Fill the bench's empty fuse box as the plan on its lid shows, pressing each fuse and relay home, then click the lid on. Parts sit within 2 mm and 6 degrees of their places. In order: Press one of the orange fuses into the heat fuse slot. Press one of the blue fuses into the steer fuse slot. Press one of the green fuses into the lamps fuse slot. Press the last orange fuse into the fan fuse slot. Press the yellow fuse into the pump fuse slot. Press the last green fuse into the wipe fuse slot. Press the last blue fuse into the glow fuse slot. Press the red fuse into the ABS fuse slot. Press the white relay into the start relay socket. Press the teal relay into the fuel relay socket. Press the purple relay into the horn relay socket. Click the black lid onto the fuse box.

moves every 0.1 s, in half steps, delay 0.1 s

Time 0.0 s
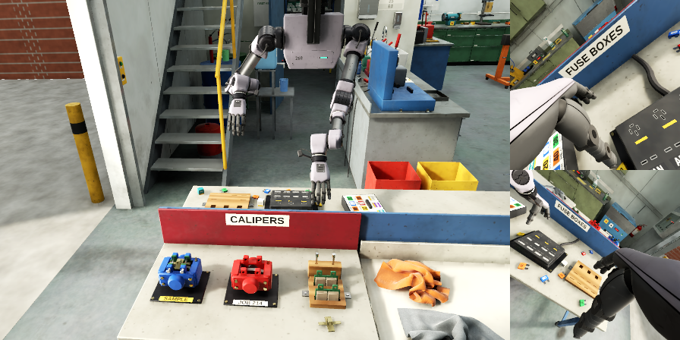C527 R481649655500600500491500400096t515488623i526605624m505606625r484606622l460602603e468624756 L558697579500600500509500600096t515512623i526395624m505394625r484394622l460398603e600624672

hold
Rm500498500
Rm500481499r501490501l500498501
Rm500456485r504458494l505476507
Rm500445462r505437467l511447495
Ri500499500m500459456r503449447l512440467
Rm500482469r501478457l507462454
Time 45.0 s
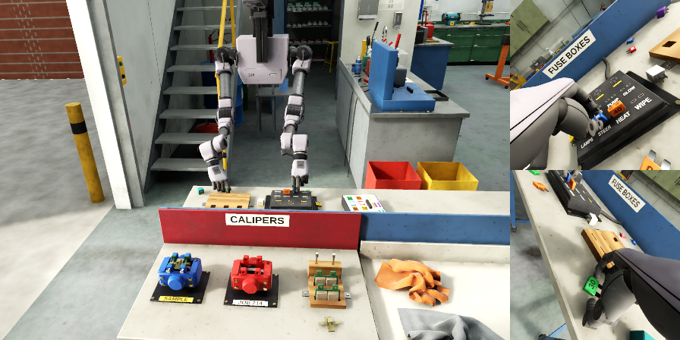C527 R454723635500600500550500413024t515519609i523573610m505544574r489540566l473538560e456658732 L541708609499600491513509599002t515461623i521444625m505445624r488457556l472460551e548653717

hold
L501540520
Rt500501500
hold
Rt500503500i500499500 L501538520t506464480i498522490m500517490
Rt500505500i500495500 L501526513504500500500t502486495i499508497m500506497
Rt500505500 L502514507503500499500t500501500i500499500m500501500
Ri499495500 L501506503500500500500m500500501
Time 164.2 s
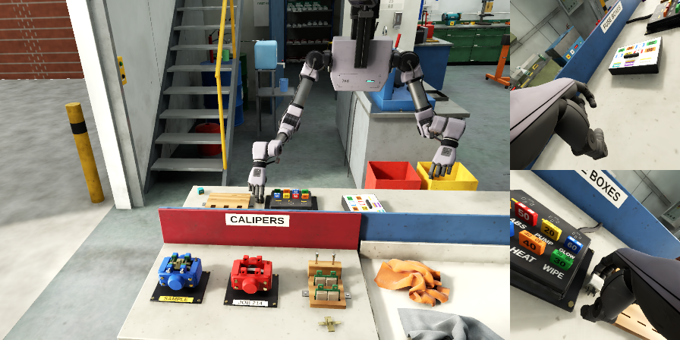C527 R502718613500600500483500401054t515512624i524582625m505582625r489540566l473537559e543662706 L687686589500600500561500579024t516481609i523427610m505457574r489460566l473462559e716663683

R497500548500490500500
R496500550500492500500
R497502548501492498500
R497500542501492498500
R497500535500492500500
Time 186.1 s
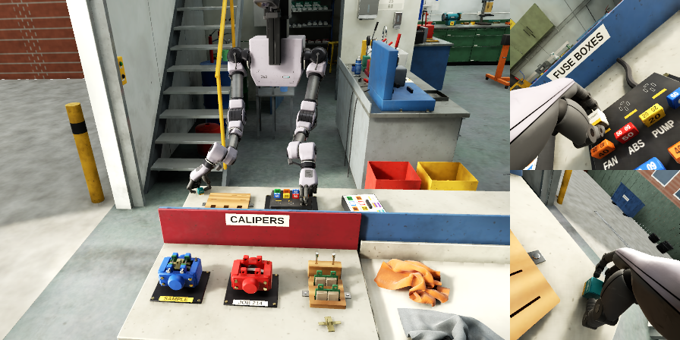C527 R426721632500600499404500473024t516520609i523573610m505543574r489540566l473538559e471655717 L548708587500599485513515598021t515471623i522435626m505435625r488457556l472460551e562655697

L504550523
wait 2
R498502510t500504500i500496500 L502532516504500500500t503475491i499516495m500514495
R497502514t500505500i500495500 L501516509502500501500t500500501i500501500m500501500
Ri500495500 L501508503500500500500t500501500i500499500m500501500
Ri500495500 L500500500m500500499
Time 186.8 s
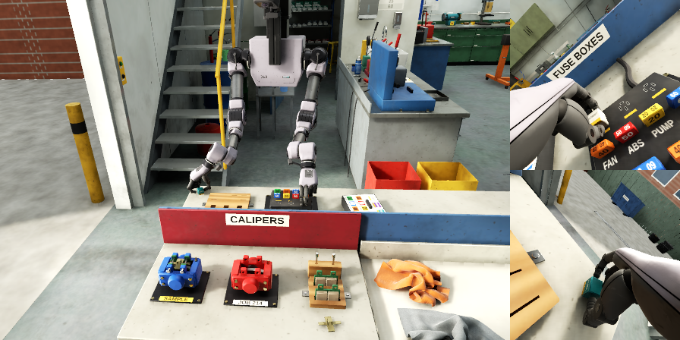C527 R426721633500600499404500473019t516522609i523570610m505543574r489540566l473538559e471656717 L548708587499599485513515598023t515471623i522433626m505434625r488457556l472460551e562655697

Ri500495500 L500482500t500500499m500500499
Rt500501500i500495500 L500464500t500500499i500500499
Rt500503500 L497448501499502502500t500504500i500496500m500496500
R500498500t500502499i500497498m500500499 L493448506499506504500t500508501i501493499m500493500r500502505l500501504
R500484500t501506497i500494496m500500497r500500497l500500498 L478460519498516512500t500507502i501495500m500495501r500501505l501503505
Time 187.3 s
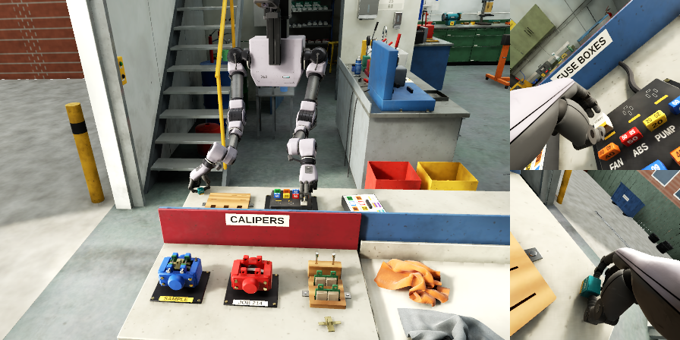C527 R426721634500600499404500473014t516525609i522564610m505543574r489540566l473538559e471656718 L548702587499599485513515598027t515474623i522431625m505432625r488457556l472460551e562655698

R502470501t501509496i499491495 L462474533498526523500t500504501r500501505l501502506
R513460499500494494500m500500497r500500497l500500497 L449482543498534529500r500501505l500501504
R529458496501486485500t501510497i499490496m500500497r500500497 L444480545496538533500r500501505l500500503
R556462489502474473500m500500497l500500498 L440480546496542533500l500500502
R576470486502464460500m500500497r500500497l500500498 L442482546496542533500
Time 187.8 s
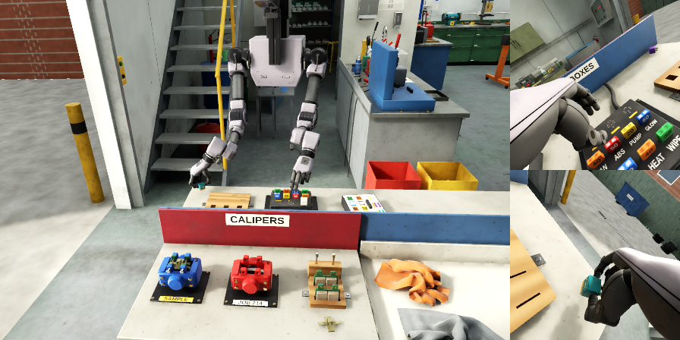C527 R429714633505600500405504469012t515526608i522564609m505543570r489540562l473538556e473657720 L537694595477596485532522592039t515480624i523426625m505427626r489460564l473462558e564660704

R590472483501458453500i499489495m500500497r500500497l500500498 L442482546497542535500
R592472484501454451500 L440484546497540535500
R594472482501454451500m500500497r500501497l500501498 L441484544497540535500
R594472482501454451500 L441484544497540535500
R595472481501456451500 L441482544497540535500
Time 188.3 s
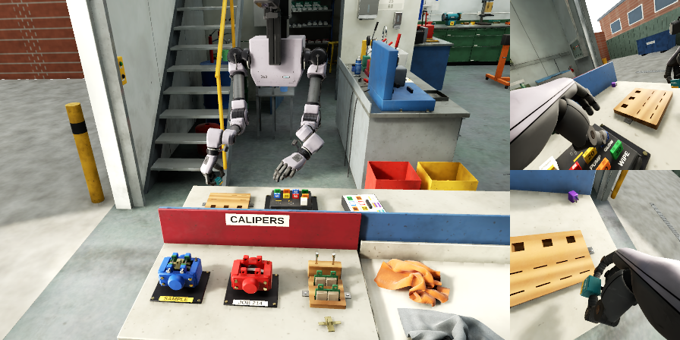C527 R452706630540591509430537439012t515526608i522564610m505544566r488540558l473538554e475656719 L521690607447585495554538576039t515480624i523426625m505427626r489460566l473462559e569662706

R593474482501456451500m500501498r500501499l500501498 L441482542496540533500
R595474481501456451500 L441484542496540533500
R593474480501456451500 L445486537498536529500
R587478480502460456500 L450500530500526523500
R575480482502464460500 L451512522499516515500
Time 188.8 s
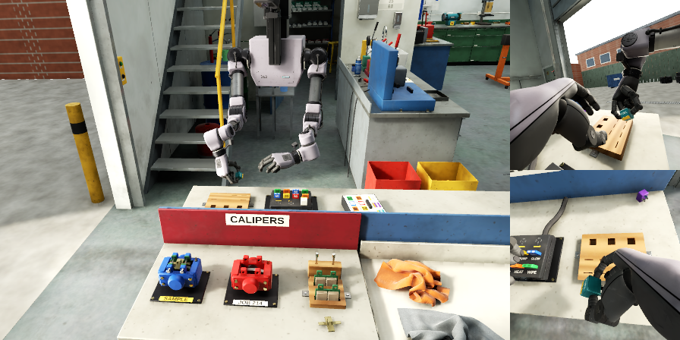C527 R478699626566568532479557421013t515526608i522564610m505545563r488542556l472540551e472649709 L505685618428568514563557554039t515480624i523426625m505427626r489460566l473462559e571659702

R553486490500476472500 L453526516500508506500
R530490494500488483500 L457532511
R513498501501496492500 L469528509
L481518506
L493508502500500500500
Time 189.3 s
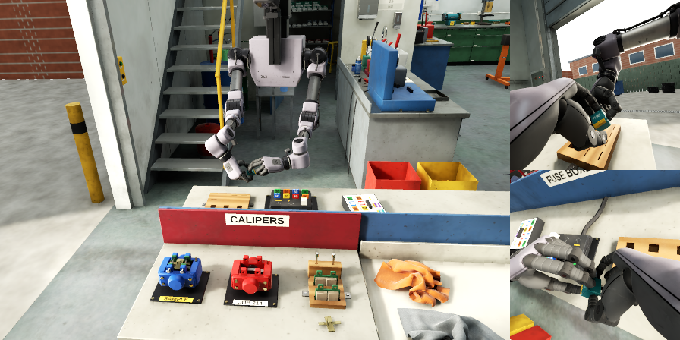C527 R490695624572553546508559420013t515526608i522564610m505545563r488542556l472540551e470638700 L494690623424563519563561548039t515480624i523426625m505427626r489460566l473462559e565657699

L497504501
hold
hold
L497498501497494497500t500497501i500504500m500504500
L497496503495488496500t500496501i500505500m500506500
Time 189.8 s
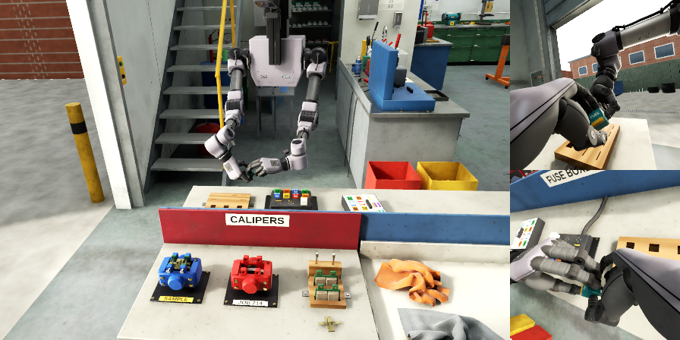C527 R490695624572552546508559420013t515526608i522564610m505545563r488542556l472540551e470638700 L493691623424563519563561549039t515480624i523426625m505427626r489460566l473462559e564656699

L496498505495490496500t500496500i500505500m500506500
Lt500494500i500505500m500506500
Lt500494500i500505500m500501500
L500500500i500505500
Lt501496499i500503500m500504499
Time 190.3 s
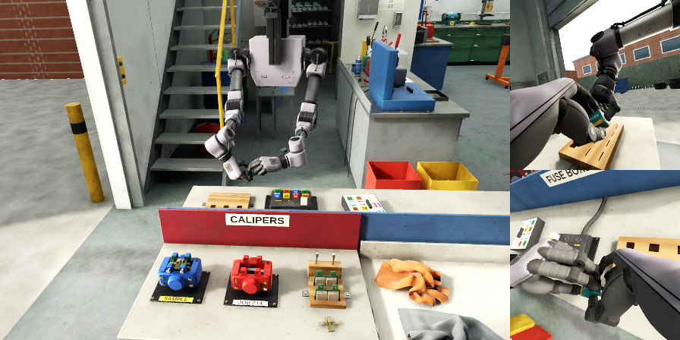C527 R490695624572552546508559420013t515526608i522563610m505545563r488542556l472540551e470638700 L492690623425565513561561550026t515474625i522433626m505433626r489460566l473462559e563659703

Lt502485496i499508498m500510497r500500498l500500498
Lt503475491i499513495m500515494r500500497
Lt503472490i499515495m500515494l500500497
Lt503472489i499515495m500516493r500500497
Lr500500497l500500498 B501492500
Ll500500498 B503477500
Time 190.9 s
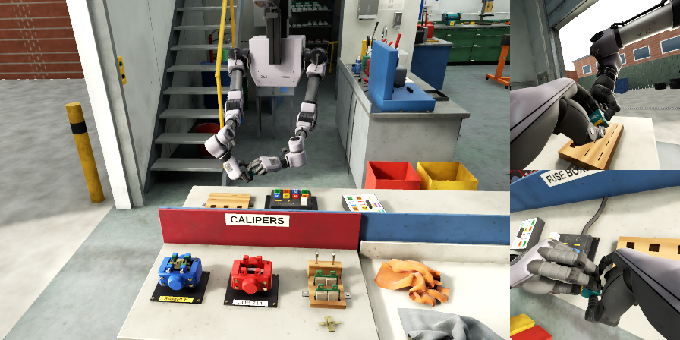C527 R490695625572552546508559420013t515526608i522563610m505545563r488542556l472540551e470638700 L492690623425565513561561550022t515471624i522434625m505434625r489460562l473462556e563659703

Lr500500497l500500498 B504461500
B505449499
Lm500516494r500499497l500499498 B506442499
B506443500
B505450500
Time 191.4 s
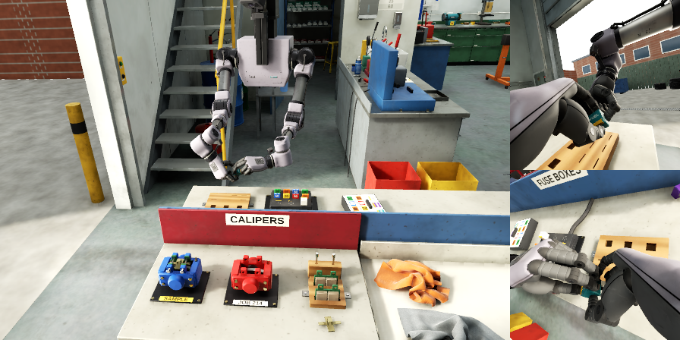C527 R470695627572552546508559420013t515526608i522563610m505545563r488542556l472540551e450638702 L472690625425565513562561550022t515471624i522434625m505434625r488459558l473462554e543659705

Lr500499499l500499498 B504460500
B503476500
hold
R508500497
hold
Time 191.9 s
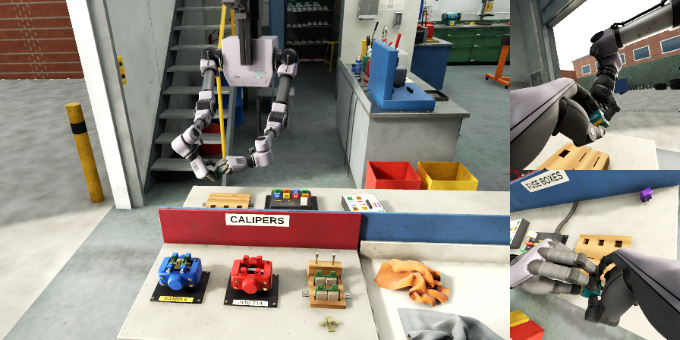C527 R452695628572553546507559420013t515526608i522563610m505545563r488542556l472540551e433638704 L454690627425565513561561550022t515471624i522434625m505434626r488458556l472460551e525659707

hold
hold
hold
hold
hold
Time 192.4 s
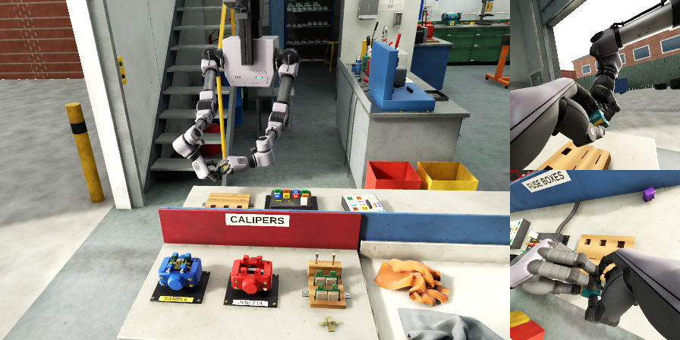C527 R454695628572552546508559420013t515526608i522563610m505545563r488542556l472540551e434638704 L455690627425565513562561550022t514471624i522434625m505434626r488458556l472460551e526659707

R503498499t502508497i499491495r500501500l500501500 L503498499
R503496499t501503499i500496498 L505496498
R496490494t500499500i500500501r500499500l500499500 L513488499
R479486492500502500500i500501500r500499500l500499500 L520484497
R452486501502510505500t499499500 L531480492501496498500
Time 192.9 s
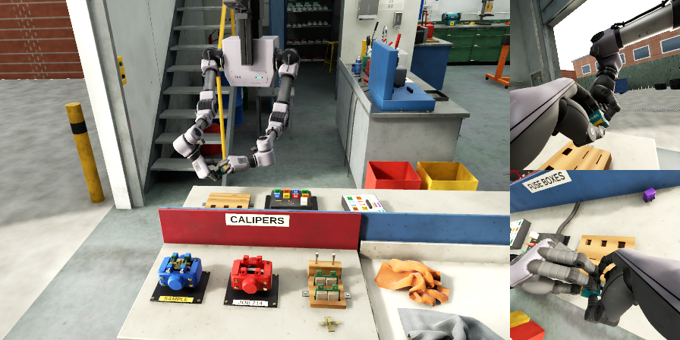C527 R454694628572552546508559420014t515525609i522564610m505545563r488542556l472540551e434638703 L456689627425565513561561550022t514471624i522434625m505434626r488458556l472460551e527659707

R431492519506520513500i500501499 L537482486502492494500
R408502544510532519500t500496500i500506500m500499505r500499504l500499503 L544492480502486488500
R388506562512540524500t501493500i501509500m500498507r500499505l500499504 L550502474505478482500
R379508571513546527500t501495500m500499507r500498506l500499505 L554504469506474479500
R378508573515546529500t500498500m500500506r500499506l500499505 L555504468506472479500
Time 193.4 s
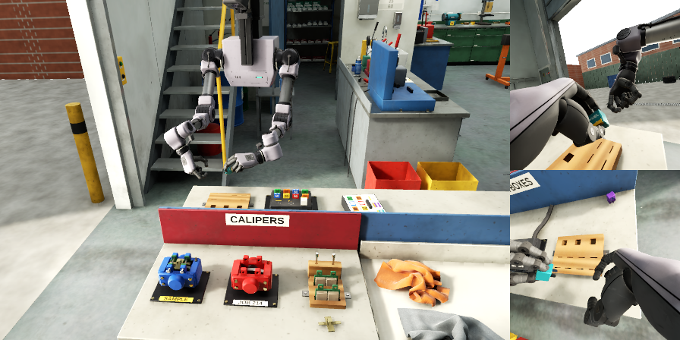C527 R435693634573559533484563424020t515521609i523570610m505543567r488541559l473538553e428649714 L466687622429570508561555557022t514472624i522434625m505435626r488458556l472460551e531662710

R381508570515546529500t500501500m500501504l500499504 L556504466504474478500
R379508570515546529500 L554502465504474478500
R382510568513546527500m500500502r500501501 L553504467506474479500
R382510568513546527500m500500501l500500501 L553504467506472479500
R381508570515546529500r500500501 L553504467504472478500
